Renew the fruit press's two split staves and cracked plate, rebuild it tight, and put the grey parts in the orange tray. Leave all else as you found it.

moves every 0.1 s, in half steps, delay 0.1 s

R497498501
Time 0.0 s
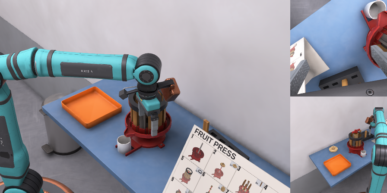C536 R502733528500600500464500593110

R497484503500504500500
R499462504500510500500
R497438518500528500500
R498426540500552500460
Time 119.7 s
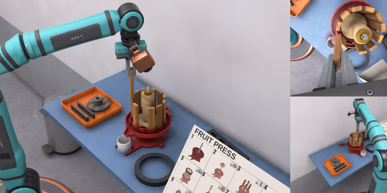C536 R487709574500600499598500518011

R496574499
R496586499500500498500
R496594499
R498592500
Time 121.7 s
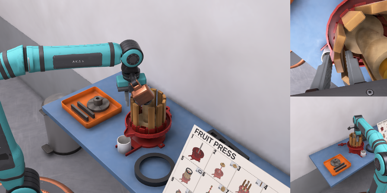C536 R487745574500600499598500518025

hold
hold
hold
hold
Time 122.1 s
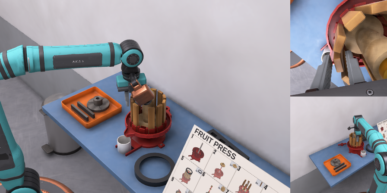C536 R487745574500600499598500518025

hold
hold
hold
R498470500
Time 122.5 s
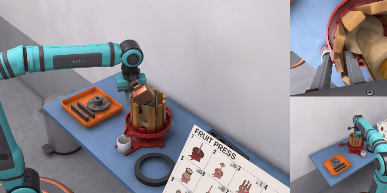C536 R487745574500600499598500518025

R500442500
R502412498500498500500
R511400494500496500500
R534404484500494500500
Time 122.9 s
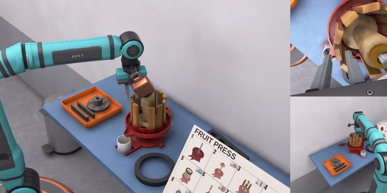C536 R488732574501600499598500519025

R561422471500490500500
R597454457500486500500
R624484444500482500500
R638512438500478500500
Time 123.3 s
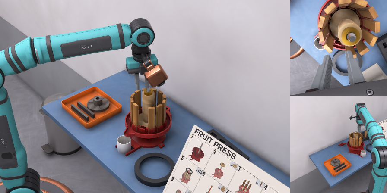C536 R503721567501600500596500527025

R639530436500476500500
R636544437500474500500
R634554439500474500500
R631564440500476500500
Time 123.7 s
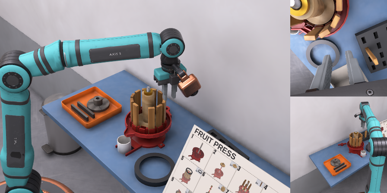C536 R529728556500600500591500542025

R626572442500478500500
R620582447501480498500
R604586453499484497500
R573580467499490497500
